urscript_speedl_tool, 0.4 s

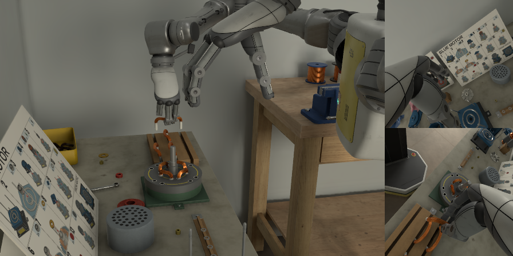R -65 414 1191, -9 92 37, 19 38 -90, 3, tips 17 40 134, 26 60 135, 7 59 135, -11 47 60. L 59 191 669, 0 100 0, 97 0 24, 104, tips 9 10 133, 25 -112 135, 6 -113 135, -11 -113 131. Base. Camera 566, 0 35 94, 100 0 0

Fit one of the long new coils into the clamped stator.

speedl(in_tool([0.018, 0.061, -0.046, 0.00, -0.28, -0.67]), a=5) # right
rq_move(255) # right
set_thumb([0.000, 0.000, 0.000]) # right
set_index([0.000, 0.000, 0.000]) # right
set_middle([0.000, 0.000, 0.000]) # right
set_ring([0.000, 0.000, 0.000]) # right
speedl(in_tool([0.000, 0.000, 0.000, 0.00, 0.00, 0.00]), a=5) # left
rq_move(0) # left
set_thumb([0.000, 0.000, 0.000]) # left
set_index([0.000, 0.000, 0.000]) # left
set_middle([0.000, 0.000, 0.000]) # left
set_ring([0.000, 0.000, 0.000]) # left
set_base([0.000, 0.000, 0.000])
